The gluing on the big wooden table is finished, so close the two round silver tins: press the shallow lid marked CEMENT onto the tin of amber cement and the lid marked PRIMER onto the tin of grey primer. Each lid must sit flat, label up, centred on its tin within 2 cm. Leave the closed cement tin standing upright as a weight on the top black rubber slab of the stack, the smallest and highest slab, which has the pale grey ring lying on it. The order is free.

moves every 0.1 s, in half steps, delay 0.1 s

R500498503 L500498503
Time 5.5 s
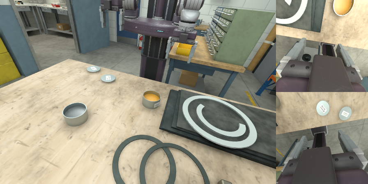C537 R474537434500600500406500534094e484432485 L557557395500600500406500535094e567444436

R500504503 L500504503
R500518503e500518497 L500518503e498520499
R500534503e500536500 L499534502e500536500
R499544502e498546499 L499544502e500544497
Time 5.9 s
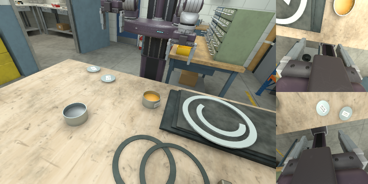C537 R474540434500600500406500534094e484434484 L557560395500600500406500535094e567446435

R500546500e499544494 L502546501e498546496
R500544503e500542497 L502544501e500544497
R500540503e500542500 L500540503e500542500
R500534503e500540503 L499532504e500538503
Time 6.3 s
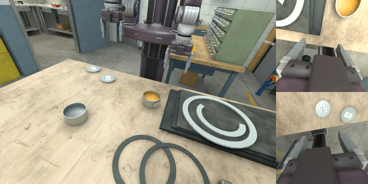C537 R474550434500600500406500534094e484444484 L557571394500600500406500535094e567456435

R500520503e503530507 L500518503e501526508
R500504503
hold
hold
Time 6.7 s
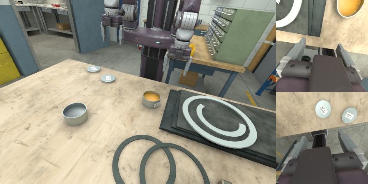C537 R474554434500600500406500534094e484450485 L557574395500600499406500535094e567462436

hold
hold
R496510495492500501500 L524498504
R494522488482498505500 L553498505
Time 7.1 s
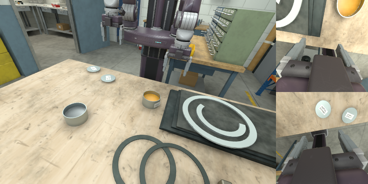C537 R474554434500600499406500534094e484450485 L558574395500600500406500535094e567462436

R490530483474496506500 L576498507
R488536479467496509500 L587500508
R486540478465496512500 L576500507
R486542478465496512500 L553498505
